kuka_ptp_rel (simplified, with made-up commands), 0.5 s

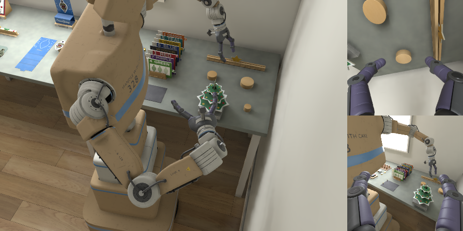R joints 54 38 -35 95 -74 49 129, 329 -88 390, -36 93 -7, 93 36 5, 126, tips 0 -74 146, 0 74 147. L joints 89 75 -108 91 -46 2 -8, 436 477 133, 39 -18 -91, 42 91 0, 74, tips 0 46 146, 0 -45 147. Torso joints 517. Base. Camera 400 -906 1293, -11 63 -77, 98 17 0

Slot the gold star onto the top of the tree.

R: PTP_REL {A1 0.08, A2 0.01, A3 0.19, A4 0.13, A5 -0.01, A6 0.02, A7 0.27}
L: PTP_REL {A1 -0.99, A2 -3.54, A3 -5.89, A4 -16.18, A5 6.66, A6 4.40, A7 6.98}
L: GRIP(74.4)
SET_torso({t1 -1.4})
